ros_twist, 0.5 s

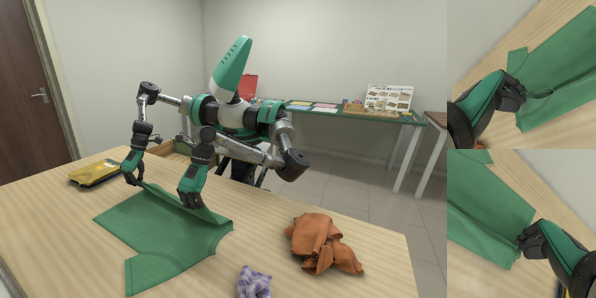R 580 -156 843, -20 0 -98, 98 1 -20, 0, tips 17 54 119, 25 54 126, 4 53 125, -12 48 122, -28 50 109. L 601 146 880, -23 0 -97, -97 0 23, 0, tips 18 -48 121, 23 -59 127, 4 -52 124, -12 -49 122, -27 -50 110. Base. Camera 1004 519 1286, -78 -50 -38, -54 84 -1

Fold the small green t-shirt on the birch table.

right_twist: {linear: {x: 0.040, y: 0.001, z: -0.034}, angular: {x: 0.01, y: 0.15, z: 0.00}}
right_gripper: {position: 0.000}
right_thumb: {thumb_x: 0.000, thumb_y: 0.000, thumb_z: 0.000}
right_index: {index_x: 0.000, index_y: 0.000, index_z: 0.000}
right_middle: {middle_x: 0.000, middle_y: 0.000, middle_z: 0.000}
right_ring: {ring_x: 0.000, ring_y: 0.000, ring_z: 0.000}
right_little: {little_x: 0.000, little_y: 0.000, little_z: 0.000}
left_twist: {linear: {x: 0.068, y: 0.001, z: -0.080}, angular: {x: 0.00, y: 0.13, z: -0.01}}
left_gripper: {position: 0.000}
left_thumb: {thumb_x: 0.000, thumb_y: 0.000, thumb_z: 0.000}
left_index: {index_x: 0.000, index_y: 0.000, index_z: 0.000}
left_middle: {middle_x: 0.000, middle_y: 0.000, middle_z: 0.000}
left_ring: {ring_x: 0.000, ring_y: 0.000, ring_z: 0.000}
left_little: {little_x: 0.000, little_y: 0.000, little_z: 0.000}
cmd_vel: {linear: {x: 0.000, y: 0.000}, angular: {z: 0.000}}
